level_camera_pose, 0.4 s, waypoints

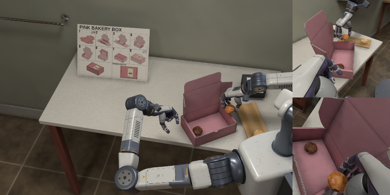R 339 1417 1282, -3 100 -6, -85 1 52, 42, tips 17 17 125, 21 74 126, 4 75 125, -12 63 122, -28 68 109. L 50 1343 1116, 38 87 -33, -65 0 -76, 34, tips 15 -13 124, 15 -80 125, 7 -43 74, -10 -40 66, -21 -39 59. Camera 1540, -4 72 69, 100 5 0
R585854570497600494415501552042t500500500i500500500m500500500r500500500l500500500 L512836529538587467435500424034t500500500i500500500m500500500r500500500l500500500

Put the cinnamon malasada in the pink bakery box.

R562856564497600494414500552041t500501500i500499500r500501500l499501501 L512836529538587468435500424034r500500499
